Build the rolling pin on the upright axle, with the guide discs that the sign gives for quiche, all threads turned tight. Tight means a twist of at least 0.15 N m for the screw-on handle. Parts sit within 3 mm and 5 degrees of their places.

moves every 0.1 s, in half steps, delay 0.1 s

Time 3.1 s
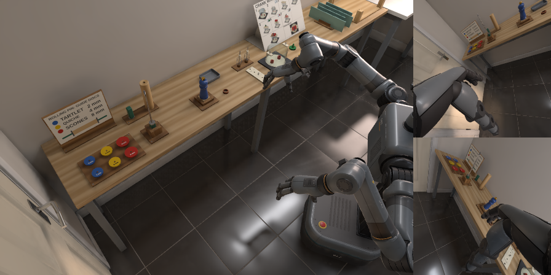C552 R577730504500600500406500533096t517487622i529606624m506607625r482607621e663718547 L576732368499600501594501467096t517513622i529394623m506393625r482393621e652745321

hold
R500498500 L500498500
R500492500e500492500 L500490500e500492500
R500482500e500482500 L500482500e500482500
R502474499e501472502 L502474499e500474500
R503466501e501466502 L502466499e500466500
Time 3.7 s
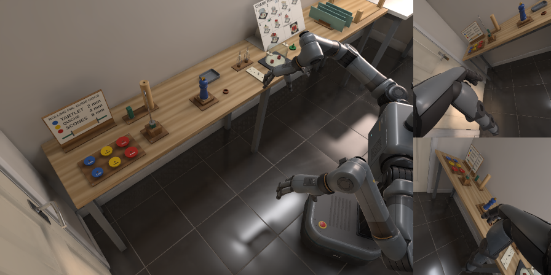C552 R577728504500600500406500533096t517487622i529606624m506607625r482607621e663716547 L575729368499600501594501467096t517513622i529394623m506393625r482393621e651743321

R501458502e500460500 L500460500e500458500
R500452500e499456498 L501452502e498454501
R500446500e499452496 L501444502e496448501
R500452500e499456498 L500452500e498454501
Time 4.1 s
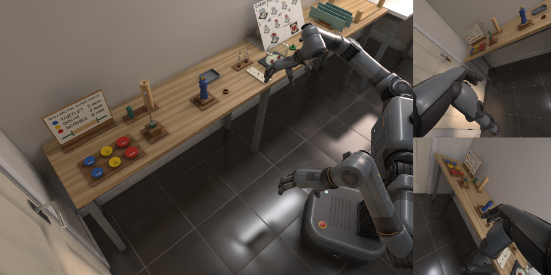C552 R577719504500600500406500533096t517487622i529606624m506607625r482607621e663707547 L576720369499600500594501467096t517513622i529394623m506393625r482393621e651734321

R500460500e500458500 L500460500e502460499
R500458500e500458500 L500460500e502458499
R500456500e500458500 L500456500e500458500
R502456499e500458500 L500456500e500458500
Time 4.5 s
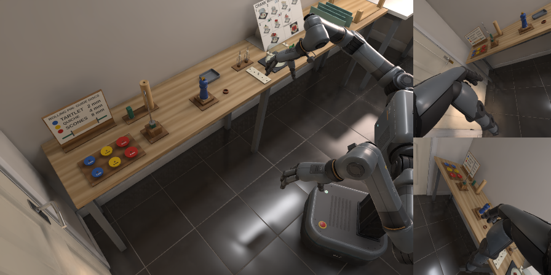C552 R577708504500600500406500533096t517487622i529606624m506607625r482607621e663698547 L575710369499600501594501467096t517513622i529394623m506393625r482393621e651724321

R502460499e500458500 L500460500e500460500
R500460500e500458500 L502460499e500460500
R500460500e500460500 L502460499e500460500
R500460500e500460500 L500462500e500460500
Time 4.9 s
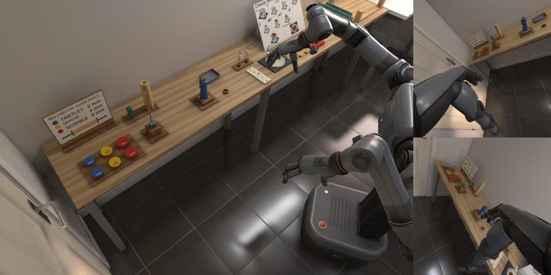C552 R577699504500600500406500533096t517487622i529606624m506607625r482607621e663688547 L576701368499600501594501467096t517513622i529394623m506393625r482393621e651715321

R500460500e500460500 L500460500e500460500
R500460500e500460500 L500458500e500460500
R500462500e500462500 L500462500e500462500
R500464500e501462502 L500464500e500462500
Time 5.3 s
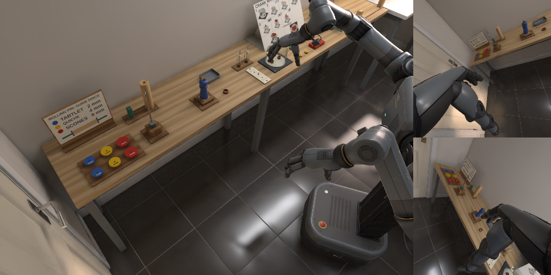C552 R577690504500600500406500533096t517487622i529606624m506607625r482607621e663679547 L576692368499600501594501467096t517513622i529394623m506393625r482393621e651706321

R500458500e500458500 L500458500e500458500
R501456502e500458500 L501456502e500456500
R501456502e500458500 L501456502e500458500
R500460500e500460500 L502460499e500460500
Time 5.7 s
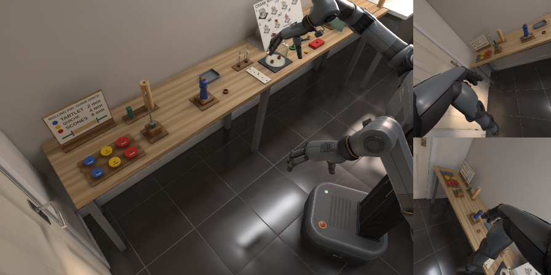C552 R577681504500600500406500533096t517487622i529606624m506607625r482607621e663670547 L575683369499600501594501467096t517513622i529394623m506393625r482393621e651697321

R500462500e500460500 L500462500e502462499
R502462499e500460500 L500462500e500462500
R502460499e500460500 L500460500e500462500
R500460500e500460500 L500460500e500460500
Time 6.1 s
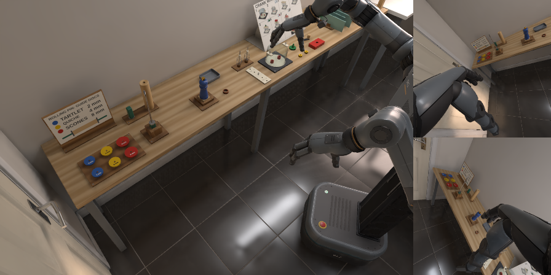C552 R577672504500600500406500533096t517487622i529606624m506607625r482607621e663661547 L575674369499600501594501467096t517513622i529394623m506393625r482393621e651688321

R500460500e500460500 L500460500e500460500
R500462500e500462500 L500462500e500462500
R500466500e501464502 L500466500e502466499
R500474500e501468504 L502474499e504472499
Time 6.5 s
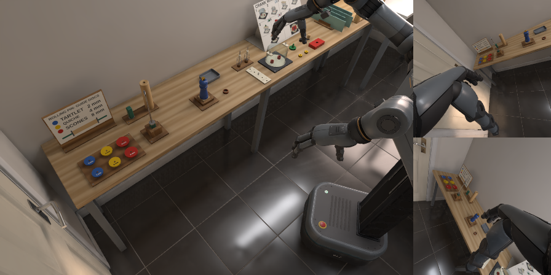C552 R577664504500600500406500533096t517487622i529606624m506607625r482607621e663653547 L575665369499600501594501467096t517513622i529394623m506393625r482393621e651679321

R501484502e501478504 L502482499e501482497
R501492502 Le500492500
hold
hold
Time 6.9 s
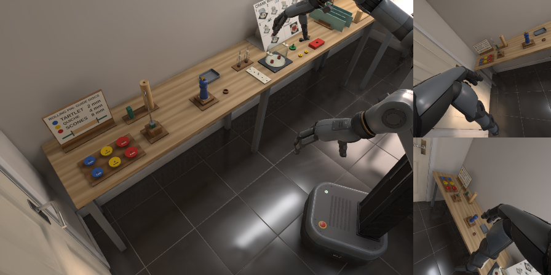C552 R577660504500600500406500533096t517487622i529606624m506607625r482607621e664648548 L576661368499600501594501467096t517513622i529394623m506393625r482393621e652675321

hold
hold
hold
B501500503
B502500509
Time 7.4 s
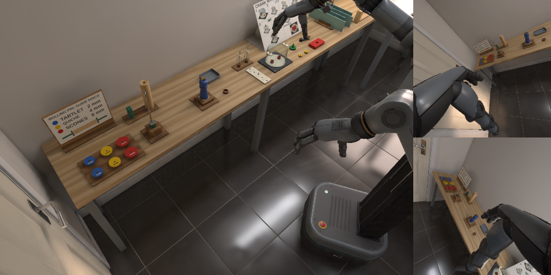C552 R577660504500600500406500533096t517487622i529606624m506607625r482607621e664648548 L576661368499600501594501467096t517513622i529394623m506393625r482393621e652675321

B504500519
B506500529
R498500494 B508500538
L499500496 B509500544
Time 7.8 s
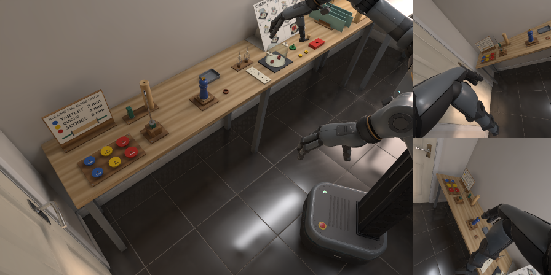C552 R572660498500600500404500528096t517487622i529606624m506607625r482607621e656648546 L578661363499600500596501472096t517513622i529394623m506393625r482393621e656675318

B511501551
L501500498 B513501557
B514501563
R498498498 B515501568
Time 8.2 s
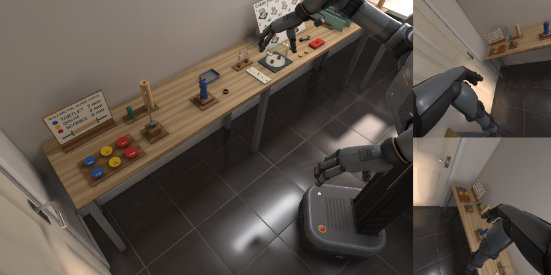C552 R561660480500600500401500515096t517487622i529606624m506607625r482607621e636648537 L584661346499600500599501484096t517513622i529394623m506393625r482393621e670675312

B515501573
L502500498 B516501576
R504500498 B517501580
B518502582
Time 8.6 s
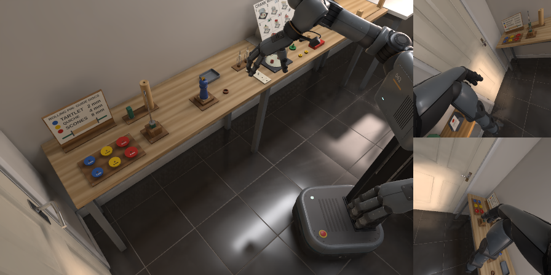C552 R547660444500600500400500491096t517487622i529606624m506607625r482607621e609648519 L602661320499600500600501508096t517513622i529394623m506393625r482393621e691675308

R500500500 B518502582
B518502581
B517502579
B517502576
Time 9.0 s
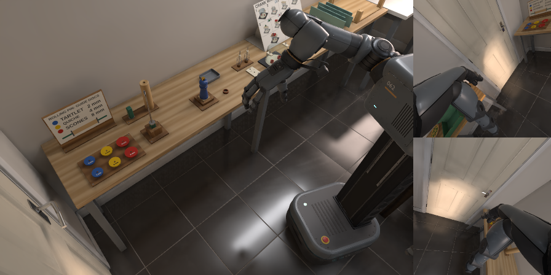C552 R543660409500600500405500470096t517487622i529606623m506607625r482607621e583648492 L623661300499600500595501530096t517513622i529394623m506393625r482393621e716675308

B516501573
L502498501 B515501569
B514501565
B513501560
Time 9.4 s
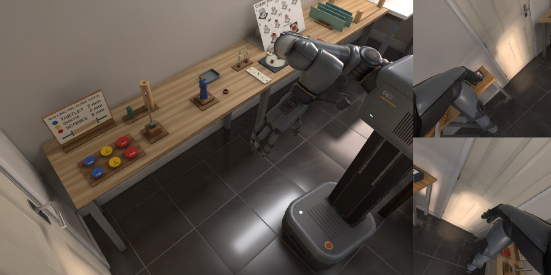C552 R548660368500600501416500446096t517487622i529606623m506607625r482607621e567648463 L653661283499600500584501554096t517513622i529394623m506393625r482393621e737675314

B512501553
B510501546
L499498502 B508501538
R499498504 L497498503 B507501530
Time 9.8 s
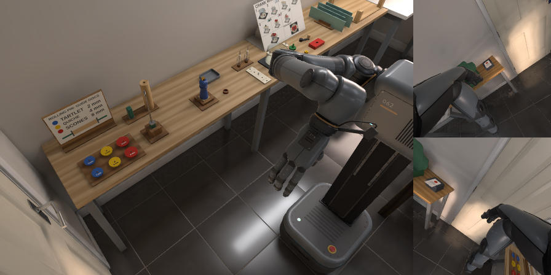C552 R556660342500600501426500433096t517487622i529606624m506607625r482607621e559648440 L675661277499600500574501567096t517513622i529394623m506393625r482393621e752675321

B505501522
R497500503 B503501514
R497500506 L497500503
R499500504 B503501498
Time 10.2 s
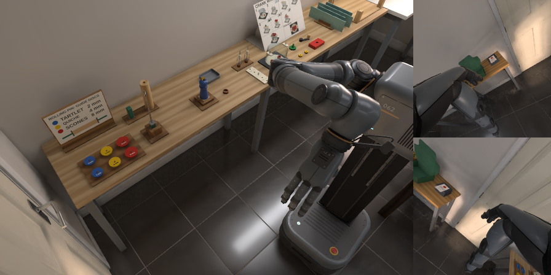C552 R561660332500600501431500428096t517487622i529606624m506607625r482607621e557648429 L684661275499600500569501572096t517513622i529394623m506393625r482393621e758675325

B508501489
B515500480
R493502496 L494502494 B522500470
R490504496 L490502493 B528499462
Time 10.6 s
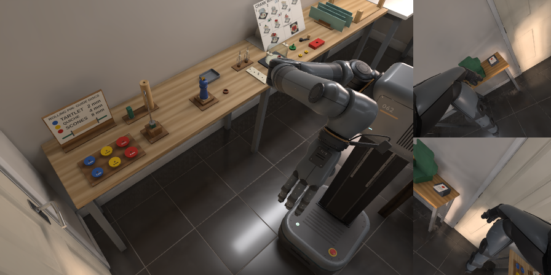C552 R559659333499600500430500428096t517487622i529606623m506607625r482607621e554648430 L681661275499600499570501571096t517513622i529394623m506393625r482393621e754675321

B534499454
L493500499 B540498447
B544498442
R496502502 B549497436
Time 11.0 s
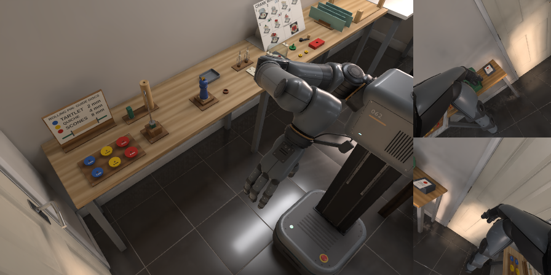C552 R536659338500600500422500438096t517487622i529606623m506607625r482607621e545648434 L649661264499600500578501562096t517513622i529394623m506393625r482393621e730675303

R496502502 B554496430
L495500501 B557495426
B560495425
B564494423
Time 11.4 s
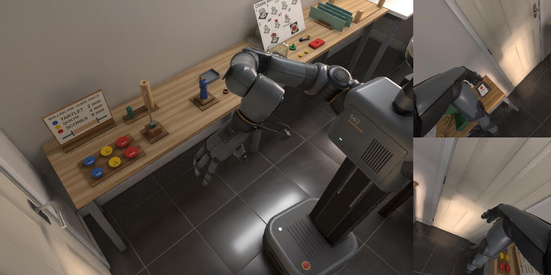C552 R504660352500600501411500454096t517487622i529606624m506607625r482607621e532648446 L600661257499600500589501545096t517513622i529394623m506393625r482393621e687675280

B567494420
B568493418
B568493419
B568493421
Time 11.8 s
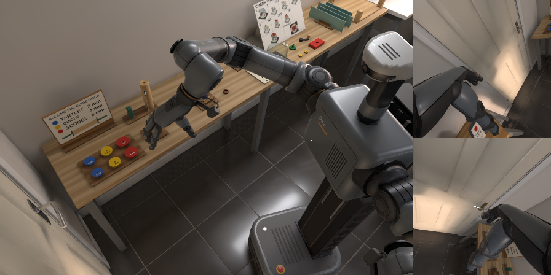C552 R473660375500600501403500474096t517487622i529606623m506607625r482607621e518648462 L547661262499600500597501525096t517513622i529394623m506393625r482393621e628675263

B570494422
B569494423
B567494423
B565494424
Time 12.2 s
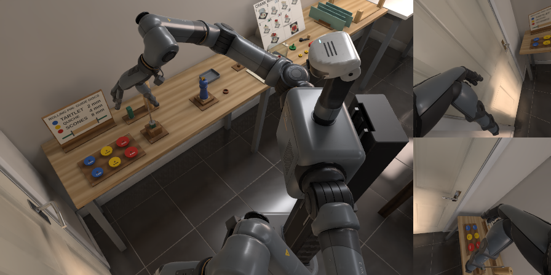C552 R439660414500600500400500503096t517487622i529606623m506607625r482607621e509648482 L478661285499600500600501497096t517513622i529394623m506393625r482393621e565675262

B563494427
B560495431
B557495437
B553496441
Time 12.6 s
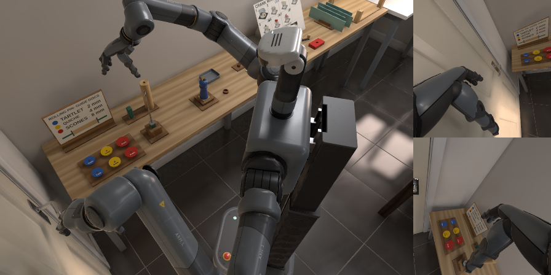C552 R421660453501600500403500526096t517487622i529606623m506607625r482607621e505648502 L428662318500600500596501474096t517513622i529394623m506393625r482393621e508675275

B548496447
B543497454
B538497460
B532498467
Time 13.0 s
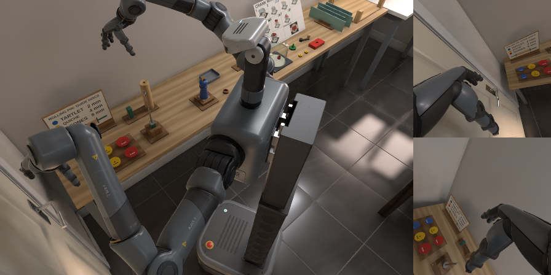C552 R413660485501600500410500543096t517487622i529606623m506607625r482607621e505648519 L396662351500600500590501456096t517513622i529394623m506393625r482393621e466674295

L505498497 B526498475
R504496495 L506498494 B521499483
R502496492 L504498492 B515499490
B509499495
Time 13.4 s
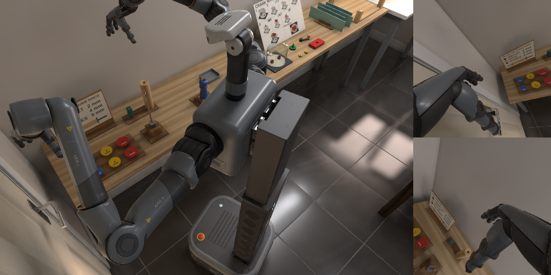C552 R412660504500600500415500553096t517487622i529606623m506607625r482607621e506648528 L381661373500600500585501447096t517513622i529394623m506393625r482393621e445675309

hold
hold
R504498499
hold
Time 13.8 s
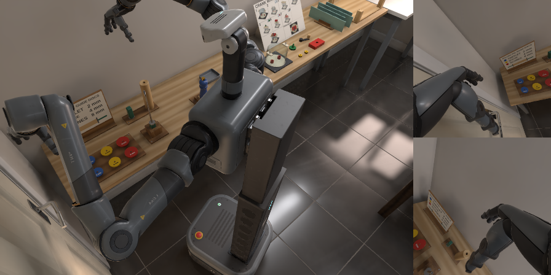C552 R410660505500600500415500553096t517487622i529606623m506607625r482607621e504648529 L379661374500600501585501447096t517513622i529394623m506393625r482393621e442675310

hold
hold
hold
hold
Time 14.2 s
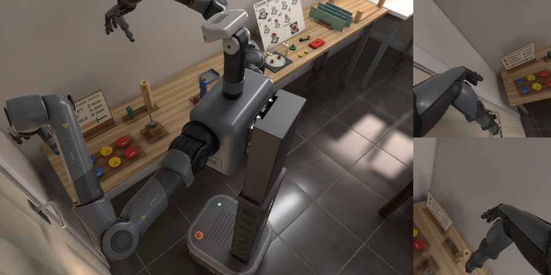C552 R410660506500600500415500553096t517487622i529606623m506607625r482607621e505648529 L379661374499600501585501447096t517513622i529394623m506393625r482393621e442675310

hold
B500500500 E501504
E505524
E511553
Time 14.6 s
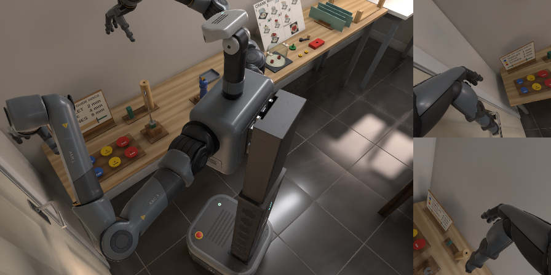C552 R411660506500600500415500553096t517487622i529606623m506607625r482607621e505648529 L379661374499600501584501446096t517513622i529394623m506393625r482393621e442675311

E516580
E518589
E515576
hold
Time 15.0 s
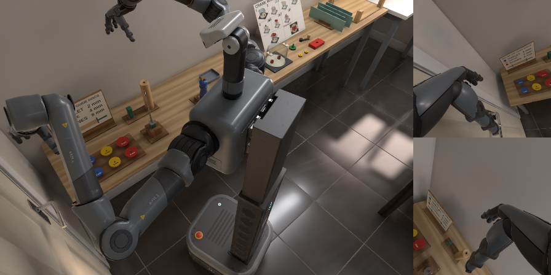C552 R411660506500600500415500553096t517487622i529606623m506607625r482607621e505648529 L379661374499600501584501446096t517513622i529394623m506393625r482393621e442675311

hold
hold
hold
hold
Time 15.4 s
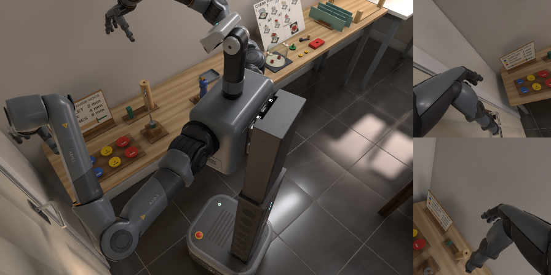C552 R411660506500600500415500553096t517487622i529606623m506607625r482607621e505648529 L379661374499600501584501446096t517513622i529394623m506393625r482393621e442675311

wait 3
Lm500510501r500504501
Lm500534493r502523499
Li500501500m500554472r505557482
Lm500548458r504558457
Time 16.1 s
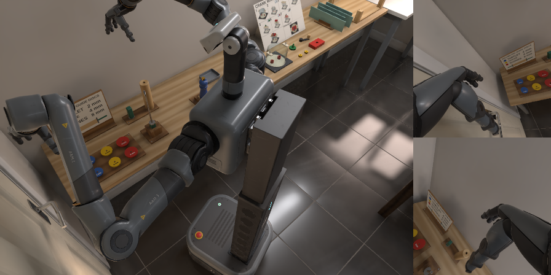C552 R411660506500600500415500553096t517487622i529606623m506607625r482607621e505648529 L379661374499600501584501446095t517513622i529394623m506408624r483402622e442675311

Lm500525464r502537452
hold
Lm500502493
Lm500501495r500500495
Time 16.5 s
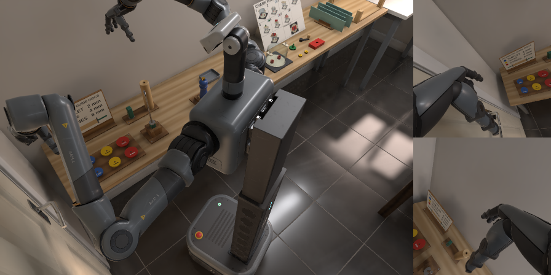C552 R411660506500600500415500553096t517487622i529606623m506607625r482607621e505648529 L379661374499600501584501446071t517513622i529395624m506455580r487461573e442675311

Lm500500496r500499496
Rr500497501
Rr502477499 Lm500500499
Rr505443481 Lr500500499
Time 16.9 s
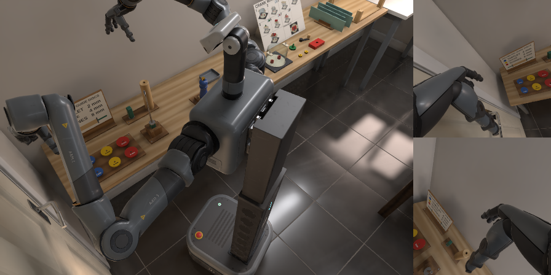C552 R411660506500600500415500553096t517487622i529606623m506607625r482606621e505648529 L379661374499600501584501446071t517513622i529395624m506456575r487460568e442675311

Rr504441456
Rr502464452
hold
hold
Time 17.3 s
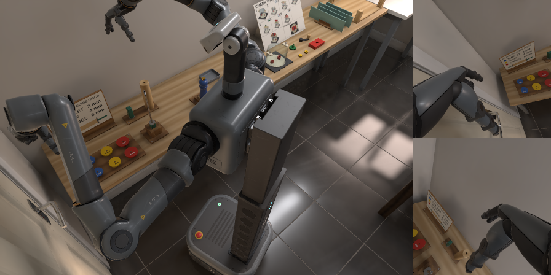C552 R411660506500600500415500553096t517487622i529606623m506607625r487541581e505648529 L379661374499600501584501446071t517513622i529395624m506456575r487460567e442675311

Rr500500494
R501506502t500504501i500497501m500496500
R500522509t500509502i499491501m500491500
R503544517t500510501i499489501m500488500
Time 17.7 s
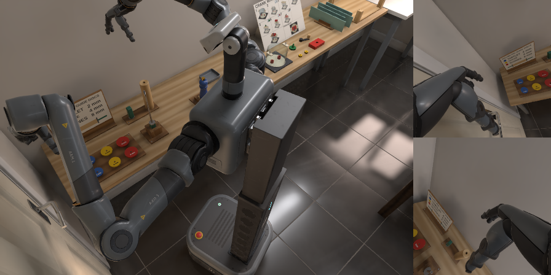C552 R411660506500600500415500553096t517488622i529605624m506606625r487540568e505648529 L379661374499600501584501446071t517513622i529395624m506456575r487460567e442675311

R502566524500498500500t500512501i499488500m500488500
R502584531t500512500i499489500m500488500
R504590535500498500500t500511500i499490500m500489500
R504594535t500505500i500498500m500497500r500500499
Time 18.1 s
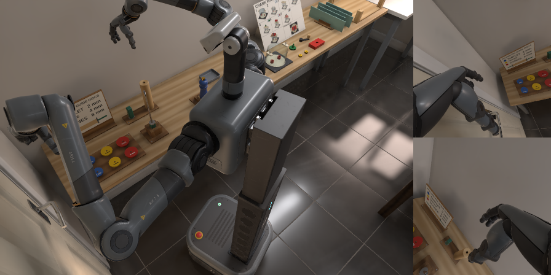C552 R411674511500600500415500552071t517503624i527589625m506591625r487540567e509654532 L379661374499600501584501446071t517513622i529395624m506456575r487460567e442675311

R504594535500498500500t499500500i500500499m500499500r500501500
R504594535500498500500t500502500i500499500m500499500r500501500
R504594535500498500500t501516499i499491500m500491499r500500498
R504594535500496500500t500502500i500497500m500497500r500499500
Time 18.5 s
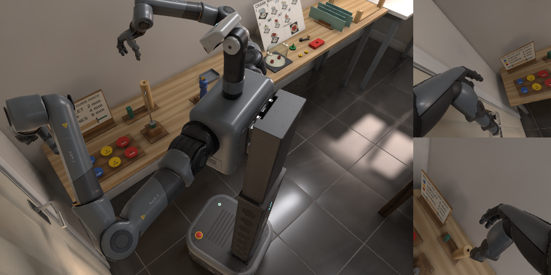C552 R412695519501600500414500551062t517508624i527586624m506586625r487541567e516663536 L379661374499600501584501446071t517513622i529395624m506456575r487460567e442675311

R504594535t500498500
R504596535r500500501
R504594535501498502500
R504592535
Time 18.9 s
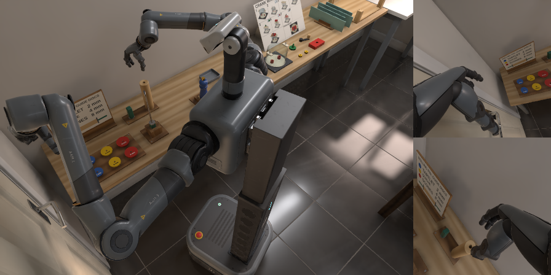C552 R413716526501600500413501549055t517511624i527582624m506582625r487540567e520671537 L379661374499600501584501446071t517513622i529395624m506456575r487460567e442675311

R504590535500498500500
R502582529498498501500
R502566524
R503544517
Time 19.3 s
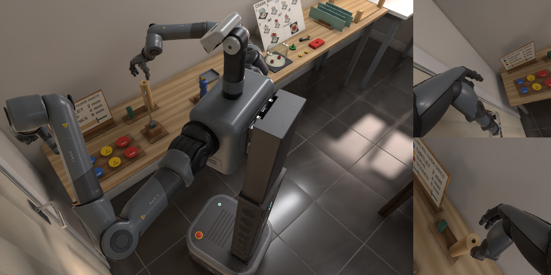C552 R413736533501600500412501548056t517510624i527583624m506583625r487540567e522678537 L379661374499600501584501446071t517513622i529395624m506456575r487460567e442675311

R502520508
hold
hold
hold
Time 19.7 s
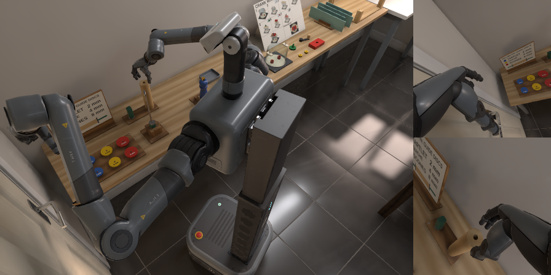C552 R413742536500600500412500548056t517510624i527583624m506583625r487540567e523681537 L379661374499600501584501446071t517513622i529395624m506456575r487460567e442675311

R500500500 L501520511502498499500t500496501i499509501
L502544524503494498500t500491502i499514502
L503566537507492496500t500490501i499515501
L503584546509490495500t500488500i500506500
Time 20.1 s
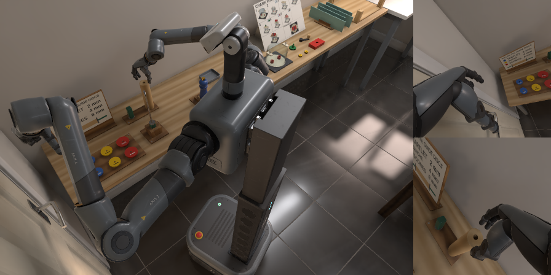C552 R413742536500600500412500548056t517510624i527583624m506583625r487540567e523681537 L379666377500600502586501448062t517509623i528404625m506456575r487460567e443677310

L502592549510488497500t500489500i500504500
L503594551511488496500t500497500i500503500
L506594552510490494500t500495501i499509500m500500497r500500498
L506594552509490495500t500498500i500501500m500500499r500499500e511512496
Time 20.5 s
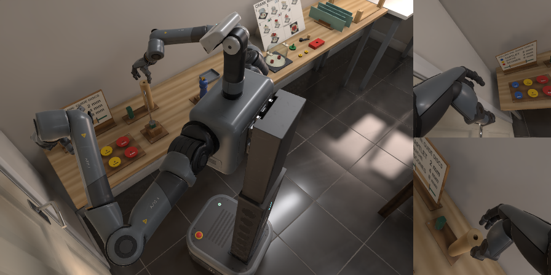C552 R413742536500600500412500548056t517510624i527583624m506583625r487540567e523681537 L379685388503600509590501456045t517496624i527412625m506456575r487460567e446684309

L505594550510488497500t500493500i500502500m500500499r500500499e510508497
L503594551511488496500t500500499i501497500m500500502r500500501e505504497
L503594551511488496500t500501500e496506505
L503594551509488495500m500500501e487510510
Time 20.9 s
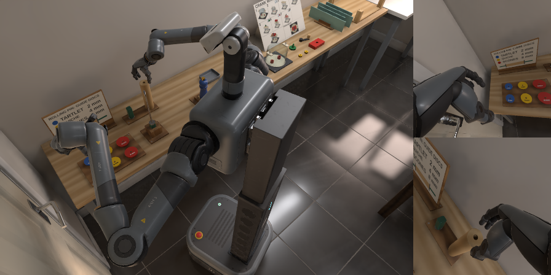C552 R413742536500600500412500548056t517510624i527583624m506583625r487540567e523681537 L380706399506598516593500464039t517492624i527416625m506456574r487460566e447686309

L503592551510488497500e483514514
L501592550511488496500
L501592550511488496500
L501592550510488497500
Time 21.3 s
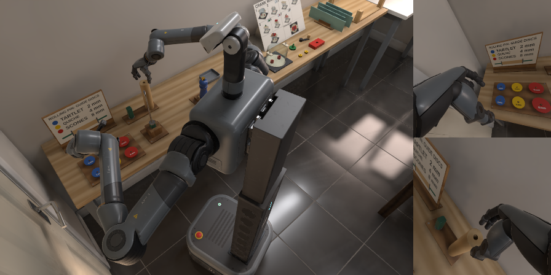C552 R413742536500600500412500548056t517510624i527583624m506583625r487540567e523680537 L381727411508597524596499472042t517494624i527414625m506456575r487460566e444690312

L502594552510488497500
L503592551511488496500
L503594551510488494500
L502592552509488495500
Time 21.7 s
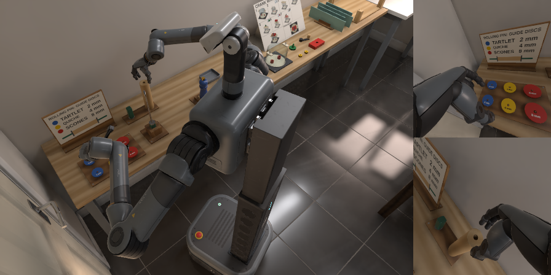C552 R413742535500600500412500548056t517510624i527583624m506583625r487540567e523680537 L382748423509594532598497481042t517494624i527414625m506456575r487460567e442706321

L503592551510488497500
L503586546510488497500e516558548
L501570538508490498500
L500552528504494500500
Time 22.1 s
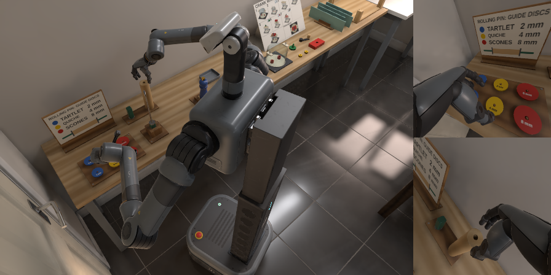C552 R413742536500600500412500548056t517510624i527583624m506583625r487540567e523680537 L382768434510592539599494489042t517494624i527414625m506456575r487460567e445721332

L502528515502496499500
hold
hold
hold
